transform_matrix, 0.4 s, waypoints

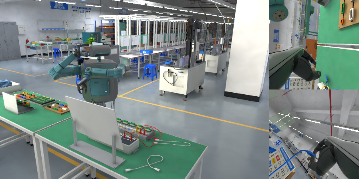R 539 -182 570, 82 0 -58, 58 1 82, 0, tips 18 35 106, 19 56 108, 7 45 62. L 405 -163 239, 54 20 -81, -35 94 0, 14, tips 15 -26 124, 15 -68 125, 7 -43 74. Base. Camera 2350 -47 832, -94 18 -28, 18 98 1
right matrix: -0.007 0.577 0.817 0.539 1.000 0.006 0.004 -0.182 -0.002 0.817 -0.577 0.570; gripper: 0.000; thumb: 0.018 0.035 0.106; index: 0.019 0.056 0.108; middle: 0.007 0.045 0.062
left matrix: -0.765 -0.346 0.544 0.405 -0.281 0.938 0.202 -0.163 -0.580 0.002 -0.814 0.239; gripper: 0.014; thumb: 0.015 -0.026 0.124; index: 0.015 -0.068 0.125; middle: 0.007 -0.043 0.074
base: 0.000 0.000 0.000

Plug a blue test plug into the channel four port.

right matrix: -0.006 0.578 0.816 0.527 1.000 0.005 0.004 -0.209 -0.002 0.816 -0.578 0.570; thumb: 0.021 0.052 0.097; index: 0.022 0.039 0.094
left matrix: -0.765 -0.346 0.543 0.405 -0.282 0.938 0.202 -0.163 -0.579 0.001 -0.815 0.240; thumb: 0.015 -0.027 0.124; middle: 0.007 -0.043 0.075
